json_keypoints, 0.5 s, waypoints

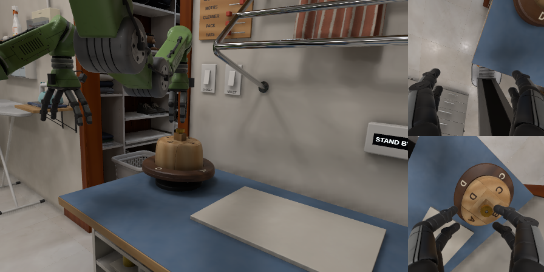R 585 -94 251, 0 0 -100, 92 39 0, 64, tips 18 -40 147, 18 40 147, -18 40 147, -18 -40 147. L 350 170 250, 0 0 -100, 0 -100 0, 126, tips 18 74 147, 18 -74 147, -18 -74 147, -18 74 147. Base. Camera -302 -556 403, 90 37 -21, 39 -92 4
{"right": {"points": [585.1, -93.8, 371.3, 546.6, -109.9, 251.1, 624.4, -77.2, 251.5], "thumb": [18.4, -40.0, 146.7], "index": [18.4, 40.3, 146.8], "middle": [-18.4, 40.4, 146.7], "ring": [-18.4, -40.3, 146.8]}, "left": {"points": [350.1, 170.7, 370.0, 350.1, 97.4, 250.2, 350.1, 243.5, 249.9], "thumb": [18.4, 74.0, 146.6], "index": [18.4, -74.1, 146.5], "middle": [-18.4, -74.1, 146.5], "ring": [-18.4, 74.1, 146.5]}, "base": [0.0, 0.0, 0.000]}

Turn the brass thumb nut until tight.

{"right": {"points": [518.9, -107.1, 382.8, 479.3, -123.4, 263.0, 557.2, -90.7, 262.6], "thumb": [18.2, -40.4, 146.5], "index": [18.4, 40.4, 146.9], "middle": [-18.4, 40.8, 146.8], "ring": [-18.4, -40.5, 146.8]}, "left": {"points": [348.9, 170.2, 370.6, 349.1, 97.2, 250.6, 349.1, 243.3, 250.5]}, "base": [0.1, 0.0, 0.000]}
